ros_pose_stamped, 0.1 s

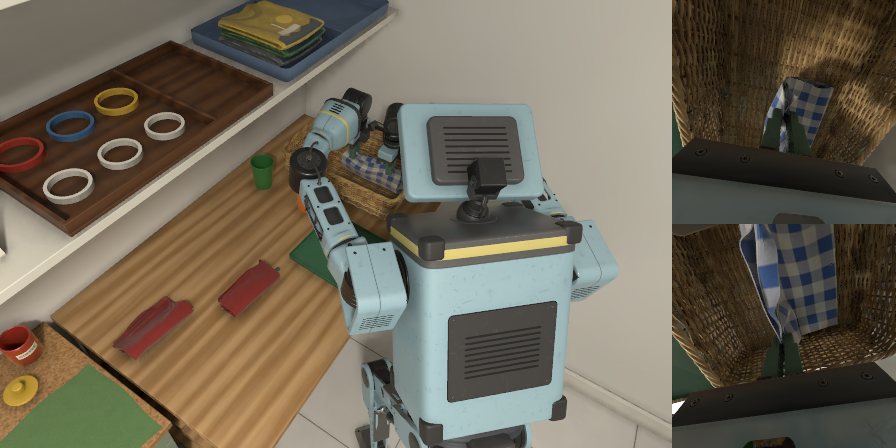R 570 34 915, 8 -9 -99, 73 -68 11, 4. L 666 130 915, 9 -8 -99, 73 -68 12, 10. Base. Camera -467 486 1867, 65 -18 -74, -20 -98 7
right_pose: {position: {x: 0.5700, y: 0.0344, z: 0.9150}, orientation: {x: 0.916, y: 0.397, z: 0.018, w: 0.055}}
right_gripper: {position: 0.0040}
left_pose: {position: {x: 0.6659, y: 0.1299, z: 0.9152}, orientation: {x: 0.915, y: 0.399, z: 0.024, w: 0.056}}
left_gripper: {position: 0.0102}
base: {forward: 0.0000, left: 0.0000, turn_left: 0.000}

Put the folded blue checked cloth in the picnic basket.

right_pose: {position: {x: 0.5619, y: 0.0418, z: 0.8990}, orientation: {x: 0.917, y: 0.398, z: 0.008, w: 0.025}}
right_gripper: {position: 0.0000}
left_pose: {position: {x: 0.6578, y: 0.1374, z: 0.8983}, orientation: {x: 0.916, y: 0.399, z: 0.014, w: 0.026}}
left_gripper: {position: 0.0058}
base: {forward: -0.0002, left: 0.0002, turn_left: 0.000}
